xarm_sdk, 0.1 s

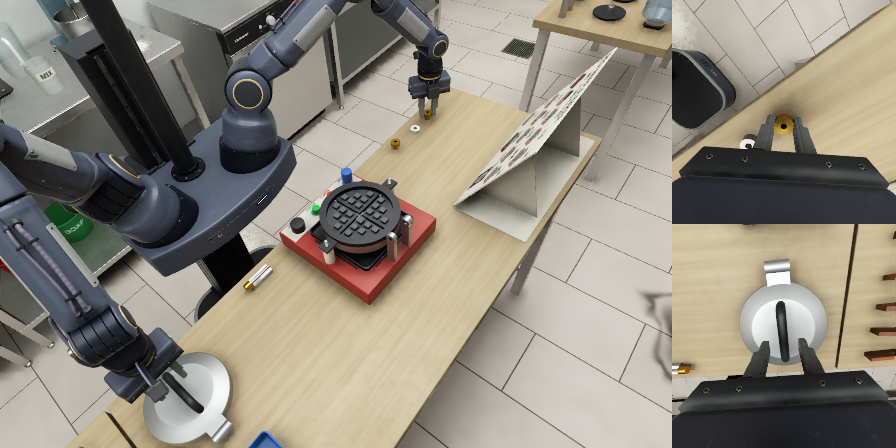R 378 -365 941, 0 0 -100, 2 -100 0, 41. L 299 632 865, 0 0 -100, 64 76 0, 25. Base. Camera 848 -299 1692, -47 41 -78, 76 64 -12
right.set_servo_cartesian([378.5, -365.0, 940.7, 179.8, -0.1, 1.0])
right.set_gripper_position(313)
left.set_servo_cartesian([298.9, 631.9, 864.6, 180.0, 0.0, 139.9])
left.set_gripper_position(196)
base.move(0.0, 0.0, 0.0)

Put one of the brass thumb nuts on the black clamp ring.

left.set_servo_cartesian([299.9, 631.6, 872.5, 180.0, 0.0, 139.9])
left.set_gripper_position(0)
